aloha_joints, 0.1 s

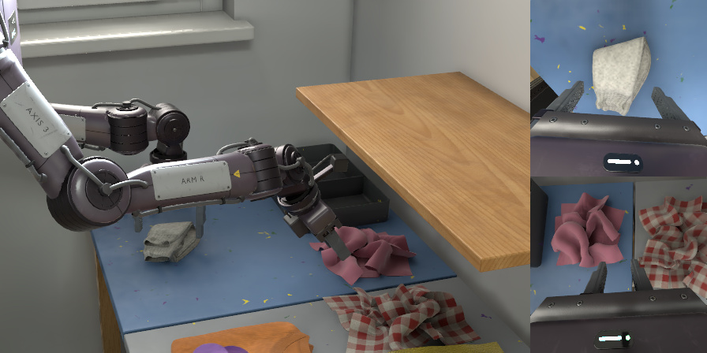R joints 32 12 -41 66 -23 -48 49, 650 -53 85, 53 16 -83, 25 -97 -2, 38. L joints -12 0 -19 103 33 -92 56, 367 133 44, -3 -7 -100, 94 -33 -1, 110. Torso joints 844. Base. Camera 299 -1371 845, 15 90 -42, 99 -16 1
[-0.206, 0.004, -0.324, 1.791, 0.579, -1.605, 0.970, 1.00, 0.558, 0.210, -0.713, 1.145, -0.402, -0.843, 0.858, 0.35, 0.844, 0.000, 0.000, 0.000]

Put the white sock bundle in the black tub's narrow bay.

[-0.218, -0.042, -0.285, 1.734, 0.562, -1.532, 0.938, 1.00, 0.557, 0.210, -0.713, 1.147, -0.402, -0.843, 0.859, 0.35, 0.844, 0.000, 0.000, 0.000]
